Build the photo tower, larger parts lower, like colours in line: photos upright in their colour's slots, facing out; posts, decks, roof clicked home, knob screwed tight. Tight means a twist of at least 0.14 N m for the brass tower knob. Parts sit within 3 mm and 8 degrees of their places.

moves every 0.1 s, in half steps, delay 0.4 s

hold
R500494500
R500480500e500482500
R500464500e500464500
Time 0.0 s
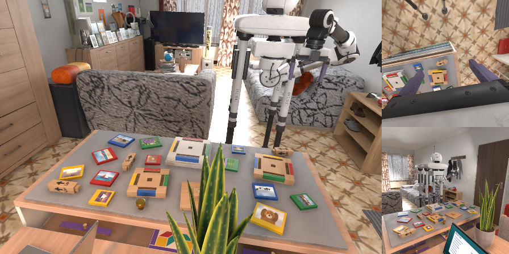C527 R621561488500600500599500486110e689539537

R500456500e500454500
R500460500e500458500
R500470500e502466499
R500486500
hold
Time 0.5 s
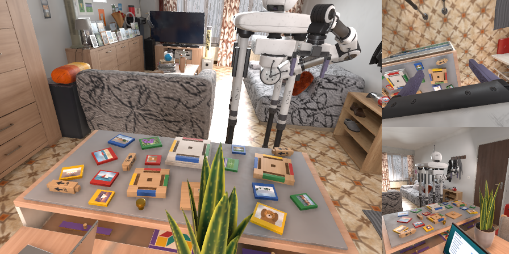C527 R621556488500600500599500486110e688535537

hold
hold
hold
R490506498509500509500
R479514493518500518500
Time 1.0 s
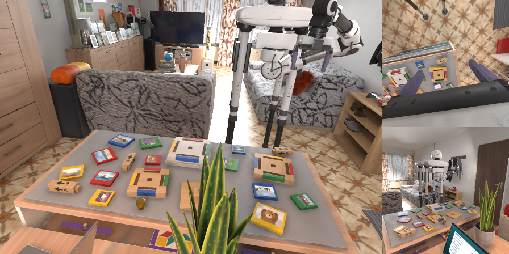C527 R621551488500600500599500486110e689528536

R457532481528496526500
R438546468534490533460
R419558457539486534460e481542425
R409564451540484532460e473546417
R403568447540484527460e466552412
R400568446536484523460e459558411
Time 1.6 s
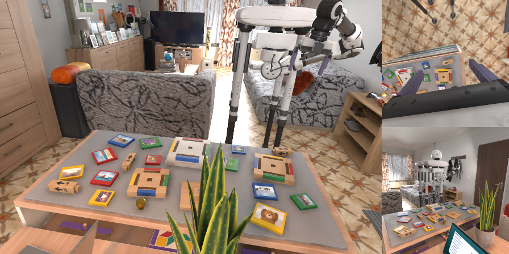C527 R617554486489599512598513488110e688532531

R400570444532484516463e449552414
R401570443529484508500e439544416
R400568442521482497500e431526422
R401568439511480486500e419510426
R402568441500478473500e410482435
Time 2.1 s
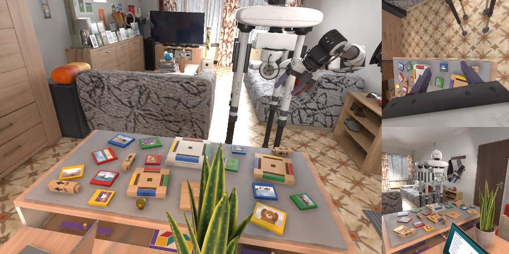C527 R593570473461582541592538511064e681545509

R407566441492476461500
R415558444481474451500
R423550446473472444500
R430540452464470440500e377440471
R436532455460468440500e375458476
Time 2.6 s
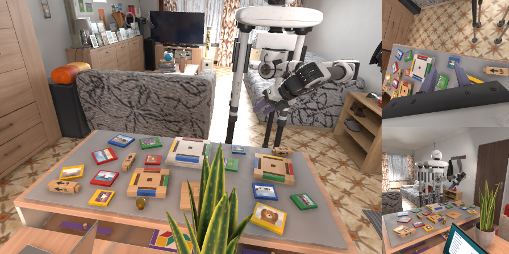C527 R568588459458578547590529532042e661550489

R439524461457464443500e377478480
R438518464458460449500e374482488
R432514471466456466500
R430510479475454481500
R441508484485460492500
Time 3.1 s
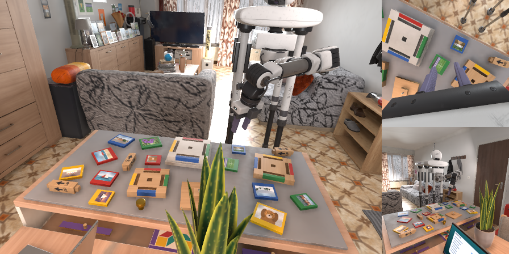C527 R548601446493598520585495553042e630537479

R457506490492470497500
R478504495496484500500
hold
hold
hold
